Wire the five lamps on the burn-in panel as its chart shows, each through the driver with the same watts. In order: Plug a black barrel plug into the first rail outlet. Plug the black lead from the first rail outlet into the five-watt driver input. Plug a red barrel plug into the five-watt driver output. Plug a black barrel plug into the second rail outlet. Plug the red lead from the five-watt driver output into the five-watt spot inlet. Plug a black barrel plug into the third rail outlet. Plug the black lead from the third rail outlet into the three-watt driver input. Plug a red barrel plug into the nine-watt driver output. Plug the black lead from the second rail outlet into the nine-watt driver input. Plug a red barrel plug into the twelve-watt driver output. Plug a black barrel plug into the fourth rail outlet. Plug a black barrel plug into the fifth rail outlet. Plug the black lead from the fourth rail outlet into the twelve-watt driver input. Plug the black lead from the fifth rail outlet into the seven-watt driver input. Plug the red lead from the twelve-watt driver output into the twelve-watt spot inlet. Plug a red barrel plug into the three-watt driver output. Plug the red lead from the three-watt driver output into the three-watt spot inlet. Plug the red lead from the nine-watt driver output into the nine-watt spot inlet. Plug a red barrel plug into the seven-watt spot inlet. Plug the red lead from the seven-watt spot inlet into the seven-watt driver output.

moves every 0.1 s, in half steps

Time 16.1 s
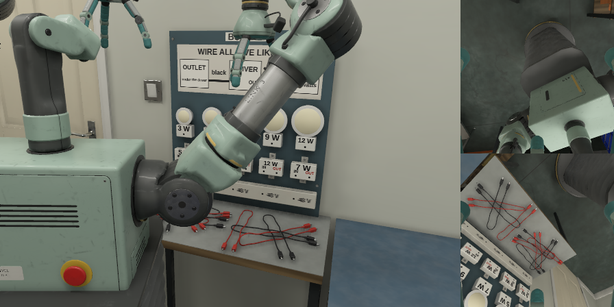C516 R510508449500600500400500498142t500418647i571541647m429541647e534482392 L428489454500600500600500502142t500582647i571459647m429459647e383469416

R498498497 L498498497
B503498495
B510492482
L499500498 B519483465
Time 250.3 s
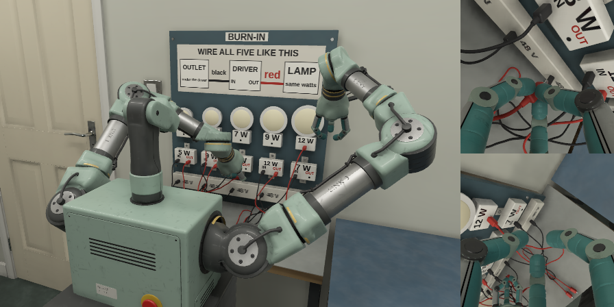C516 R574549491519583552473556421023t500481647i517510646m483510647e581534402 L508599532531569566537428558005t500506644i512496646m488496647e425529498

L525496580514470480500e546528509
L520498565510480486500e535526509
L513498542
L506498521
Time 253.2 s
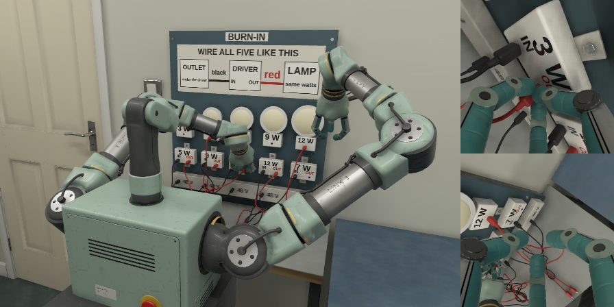C516 R574549491519583553473556421023t500481647i517510646m483510647e581534402 L515598551518569570519428567002t500502642i512496646m488495646e437537500

Li482506490
Li480506489m517508490
Lt500498499i479506488m518509489
Li484505491m514507492
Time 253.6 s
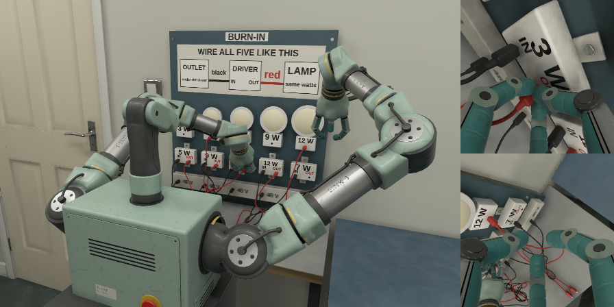C516 R573549491519583553473556421023t500481647i517510646m483510647e581534402 L515598552518569570519428566002t500503642i512496646m488496646e437537500

L499500503t500499500i494502498m505502498
L497498499t500501500i501500500m499500500
L497498497500500500500t500503500i502499500m498499500
L495496493t500504501i502498500m497499500
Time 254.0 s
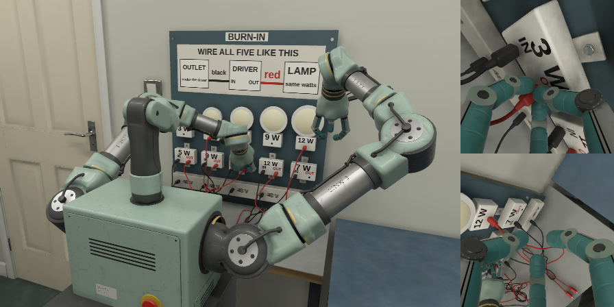C516 R574549492519583552473556421023t500481647i517510646m483510647e581534402 L515598552518569570519428566006t500504642i514496646m487495646e437537500

L492486479t500505501i503498500m497498500
L486474462499500498500t500512503i504495500m496496500
L482460445497496497500t500511503
L477454432491490493500t500509502i501497500m499497500
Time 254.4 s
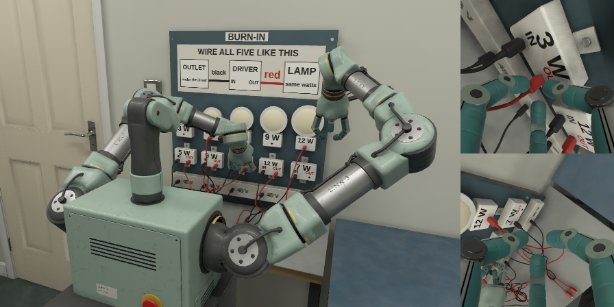C516 R574549491519583552473556421023t500481647i517510646m483510647e581534402 L513595547519569570518428567019t500515645i517492646m483492646e435534498

L471444415482478485500t500504501
L462438401472464476500t500502501
L451438390464452471500t500501501
L439448386457442469500i500499500e459458475
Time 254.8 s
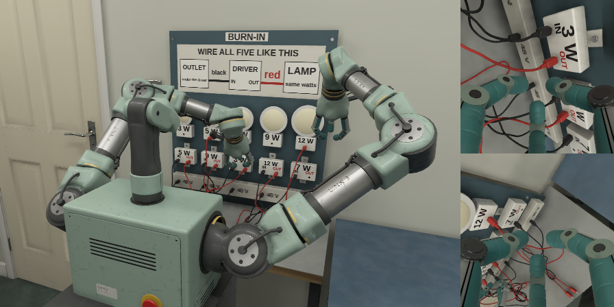C516 R574549491519583552473556421023t500481647i517510646m483510647e581534402 L508587533516576564500436577023t500519646i517491646m483490646e430526494

L431468391455436470500t500501500
L422490403455432470500
L416514420456428473500
L411534437457426475500
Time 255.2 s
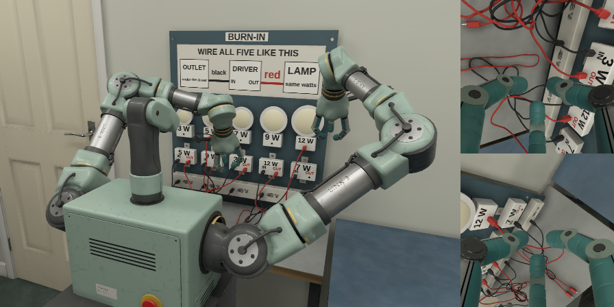C516 R574549491519583553473556421023t500481647i517510646m483510647e581534402 L495584516509588547457461582024t500520646i517490646m483490646e422522492

L409552450456424480500
L411564460458424483500
L412574468460422489500
L412580475463422492500
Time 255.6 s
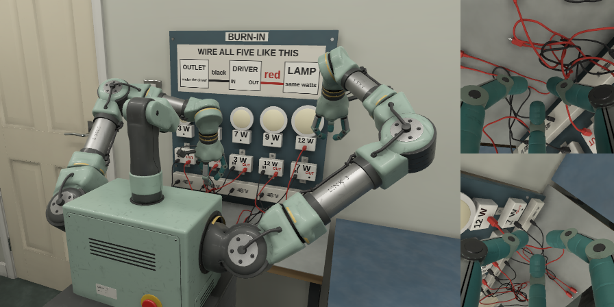C516 R574549491519583552473556421023t500481647i517510646m483510647e581534402 L483593509503595530427481566024t500520646i517490646m483490646e412527499

L413590476464420496500
L413600478467422497500
L421606482470428500500
L431606487475438503500e461572544
